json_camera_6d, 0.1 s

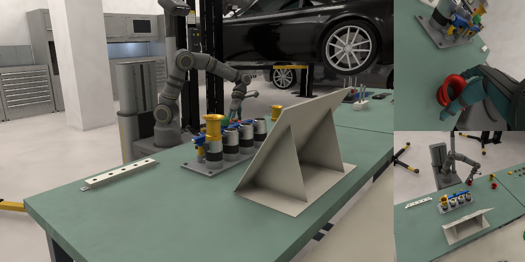R 184 -39 1471, 4 96 28, -56 25 -79, 81, tips 13 -9 104, 17 88 105, 4 89 105. Base. Camera 419, -4 -96 -28
{"arm": {"position": [0.184, -0.039, 1.471], "rotation": [0.828, 0.122, -0.547, -0.559, 0.250, -0.790], "gripper": 0.081, "thumb": [0.013, -0.009, 0.104], "index": [0.017, 0.088, 0.105], "middle": [0.004, 0.089, 0.105]}, "base": [0.000, 0.000, 0.000]}

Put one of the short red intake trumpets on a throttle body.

{"arm": {"position": [0.185, -0.030, 1.473], "rotation": [0.826, 0.123, -0.551, -0.563, 0.249, -0.788], "gripper": 0.066, "thumb": [0.013, -0.004, 0.105], "index": [0.017, 0.083, 0.106], "middle": [0.003, 0.085, 0.105]}, "base": [0.000, 0.000, 0.000]}
